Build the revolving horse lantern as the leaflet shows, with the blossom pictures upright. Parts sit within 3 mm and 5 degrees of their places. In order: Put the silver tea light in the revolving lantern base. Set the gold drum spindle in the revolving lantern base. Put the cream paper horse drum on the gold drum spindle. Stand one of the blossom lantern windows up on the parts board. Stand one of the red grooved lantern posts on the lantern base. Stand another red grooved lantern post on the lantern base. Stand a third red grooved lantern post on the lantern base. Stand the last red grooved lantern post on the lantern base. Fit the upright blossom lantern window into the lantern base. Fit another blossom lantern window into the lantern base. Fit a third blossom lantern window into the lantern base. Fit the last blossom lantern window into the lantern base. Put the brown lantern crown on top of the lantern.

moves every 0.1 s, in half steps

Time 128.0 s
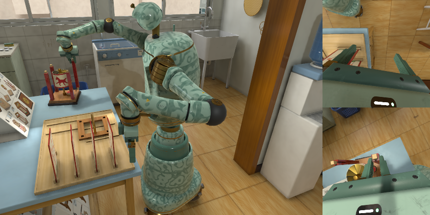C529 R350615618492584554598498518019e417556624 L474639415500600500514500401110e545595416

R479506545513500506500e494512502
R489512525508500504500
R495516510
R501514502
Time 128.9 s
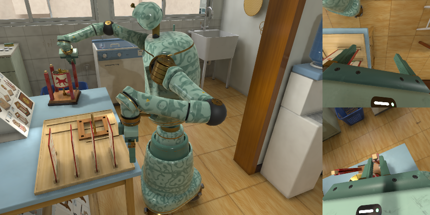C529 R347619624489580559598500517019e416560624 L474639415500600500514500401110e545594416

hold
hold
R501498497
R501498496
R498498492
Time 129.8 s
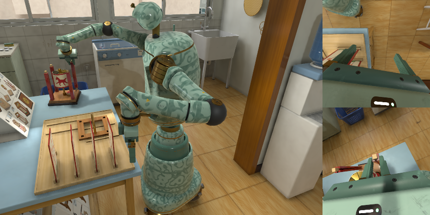C529 R346620621489580559598500517019e415560622 L474639415500600500514500401110e545594416

R499500492
R498500492
R498500492
R498500492
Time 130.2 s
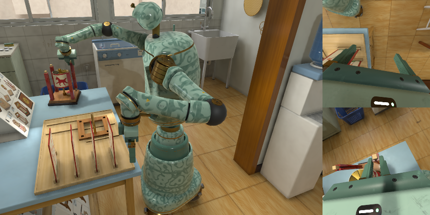C529 R346620620489580559598500517019e415560621 L474639415500600500514500401110e545594416

R499500492
R500504494
R499508496
R500508500
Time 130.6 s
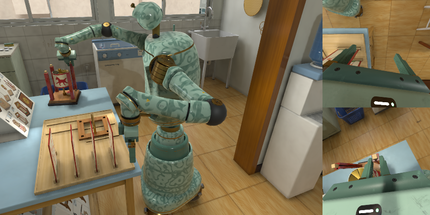C529 R345621619489580559598500517019e414561620 L474639415500600500514500401110e545594416

R500508500
R502508499
R502512499
R501514502
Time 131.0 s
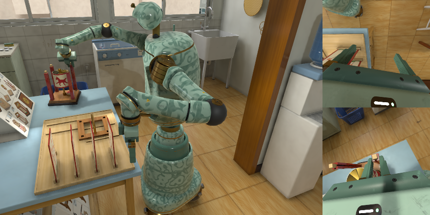C529 R346623619489580559598500517019e414562620 L474639415500600500514500401110e545594416

R500512500
R500508500
R500508500
R500508500
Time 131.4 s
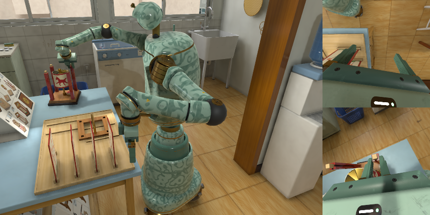C529 R345625619490580559598500517019e414564620 L474639415500600500514500401110e545594416

R500510500
R500512500
R500500500
hold
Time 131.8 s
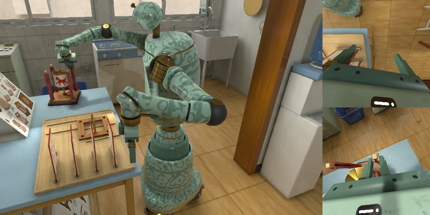C529 R345625618489580559598500517019e414564619 L474639415500600500514500401110e546594416

hold
hold
hold
hold
R500500500500500500515
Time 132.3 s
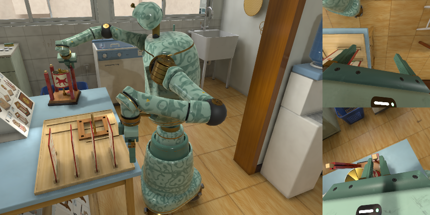C529 R345625619489580559598500517019e414563620 L474639415500600500514500401110e545594416

hold
hold
hold
hold
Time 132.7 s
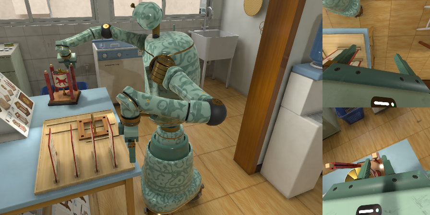C529 R345625618489580559598500517034e414564620 L474639415500600500514500401110e545594416

hold
hold
R501492502e502494499 L503492501e505456496
R503476501e505482496 L503480501e510396493
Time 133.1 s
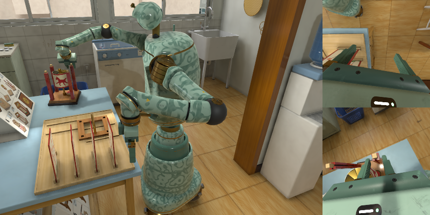C529 R345625619489580559598500517034e414563620 L474638415500600500514500401110e546591416

R503460501e508468493 L503466501e506360492
R504448501e510462491 L503452501501500502500e499358496
R503446501e509460489 L501446502e496370499
R500450500e508462487 L501450502e494392500
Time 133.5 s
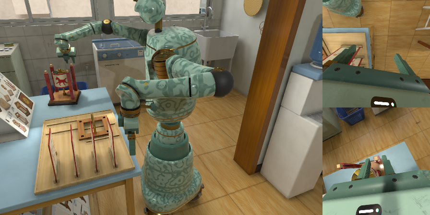C529 R346614619489580559598500517034e416556618 L475629415500600500514500401110e546563415

R500458500e508466487 L502458499e491412499
R500458500e508466487 L502458499e492416501
R500458500e508466487 L500458500e492420501
R500462500e506470487 L501460502500498500500e490426501
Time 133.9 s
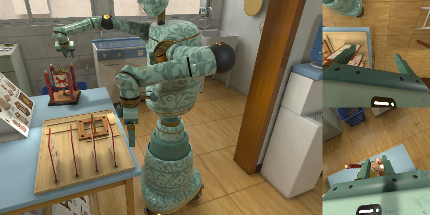C529 R346605619489580559598500517034e417548615 L475620415500600500513500401110e544545415

R500466500e506472487 L501464502e490432501
R500464500e506472487 L502464499e488430502
R500464500e506472486 L502462499e484422503
R500470500e505476484 L500468500e479420500
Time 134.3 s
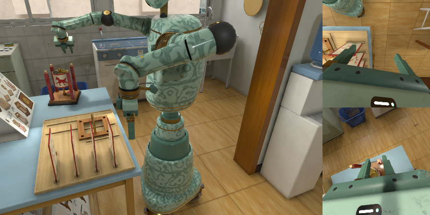C529 R345598618489580559598500517034e419542612 L474612415500600500514500401110e542529415

R501486502e502486487 L500484500e476434503
Le483460505
hold
L500496500500500500500
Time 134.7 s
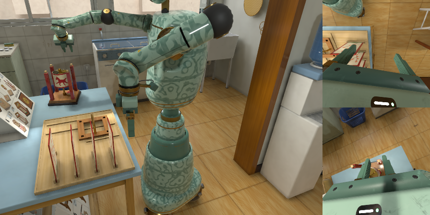C529 R345597619489580559598500517034e419541610 L474610415500600500514500401110e538520416

L501496502
hold
R500498500 B500500503
B500498512
